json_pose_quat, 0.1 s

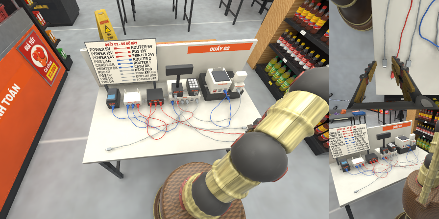R 204 -520 853, -1 -5 -100, 98 -22 0, 50. Base. Camera 41 159 1735, 54 -21 -82, -36 -93 0
{"arm": {"position": [0.204, -0.520, 0.853], "rotation": [0.017, 0.780, 0.625, -0.021], "gripper": 0.050}, "base": [0.000, 0.000, 0.000]}

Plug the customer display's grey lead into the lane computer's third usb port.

{"arm": {"position": [0.206, -0.521, 0.833], "rotation": [0.018, 0.790, 0.613, -0.020], "gripper": 0.031}}
